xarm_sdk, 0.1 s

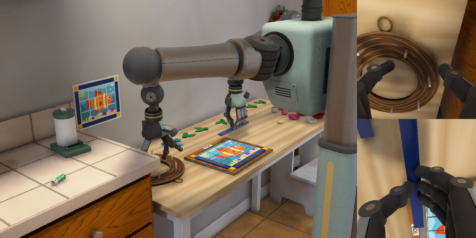R 491 -143 789, 1 0 -100, -99 -12 -1, 2, tips 0 -11 145, 23 8 147, 0 8 147, -23 8 147. L 380 385 820, 1 -2 -100, -12 99 -2, 60, tips 0 39 145, 23 -101 131, 0 -38 147, -23 -102 129. Base. Camera -686 1192 1410, 72 -62 -32, -66 -75 -3
right.set_servo_cartesian([490.7, -143.2, 788.9, -179.6, 0.2, -82.9])
right.set_gripper_position(14)
right.move_thumb(0.0, -11.4, 144.8)
right.move_index(23.0, 8.4, 146.7)
right.move_middle(0.0, 8.4, 146.8)
right.move_ring(-23.0, 8.4, 146.9)
left.set_servo_cartesian([379.6, 385.2, 820.5, -179.1, 0.4, -173.4])
left.set_gripper_position(404)
left.move_thumb(0.0, 39.5, 145.3)
left.move_index(23.0, -100.7, 130.9)
left.move_middle(0.0, -38.2, 146.6)
left.move_ring(-23.0, -102.1, 129.2)
base.move(0.0, 0.0, 0.0)

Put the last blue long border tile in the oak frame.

right.set_servo_cartesian([479.4, -76.3, 789.5, -179.6, 0.4, -82.9])
right.set_gripper_position(0)
right.move_thumb(0.0, 0.4, 139.2)
right.move_index(23.0, 2.5, 144.4)
right.move_middle(0.0, 1.8, 144.1)
right.move_ring(-23.0, 1.4, 144.1)
left.set_servo_cartesian([379.7, 385.4, 820.7, -179.0, 0.4, -173.4])
left.set_gripper_position(403)
left.move_thumb(0.0, 40.1, 145.4)
left.move_index(23.0, -103.4, 128.3)
left.move_middle(0.0, -37.8, 146.6)
left.move_ring(-23.0, -102.2, 129.1)
base.move(-0.1, -0.1, 0.0)
